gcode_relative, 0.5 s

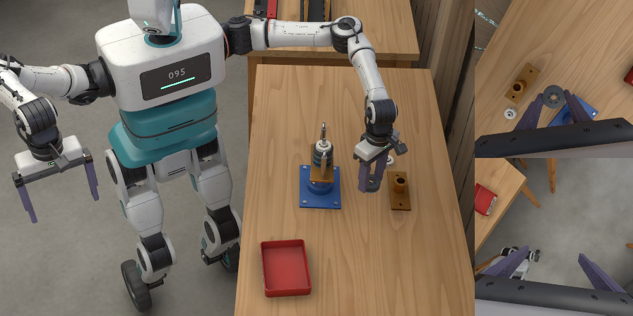R 472 -407 1193, 0 0 -100, 0 -100 0, 128. L 531 400 918, 0 0 -100, 23 -97 0, 55. Camera 1532 -491 2301, -64 31 -70, 45 89 -2

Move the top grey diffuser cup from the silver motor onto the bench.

T2 G91 G1 X6.4 Y4.2 Z-72.5 A0.1 B0.1 C0.0 S44.7
